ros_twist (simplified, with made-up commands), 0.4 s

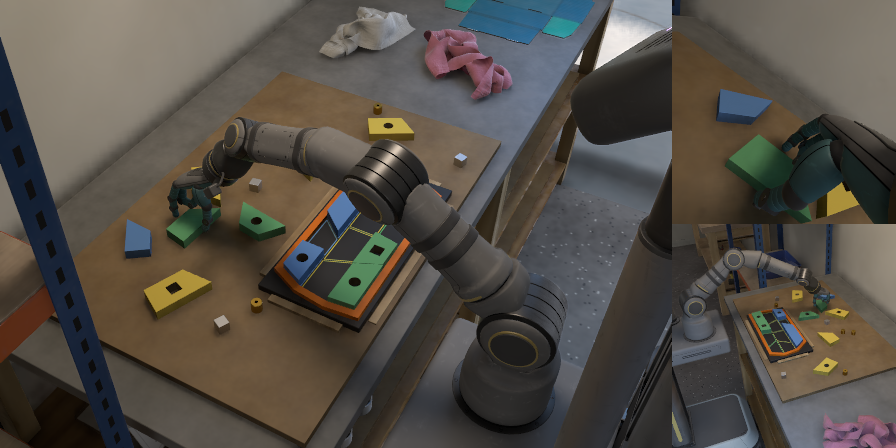R 657 -39 878, 1 21 -98, 100 -5 -1, 36, tips 12 6 105, 12 73 105, 5 36 62. Base. Camera -35 696 1798, 35 -64 -69, -87 -49 1

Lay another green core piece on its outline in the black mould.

twist: {linear: {x: 0.002, y: 0.001, z: -0.002}, angular: {x: -0.02, y: -0.01, z: 0.00}}
gripper: {position: 0.013}
thumb: {thumb_x: 0.000, thumb_y: 0.016, thumb_z: 0.000}
index: {index_x: 0.000, index_y: -0.022, index_z: 0.000}
middle: {middle_x: 0.000, middle_y: 0.000, middle_z: 0.000}
cmd_vel: {linear: {x: 0.000, y: 0.000}, angular: {z: 0.000}}
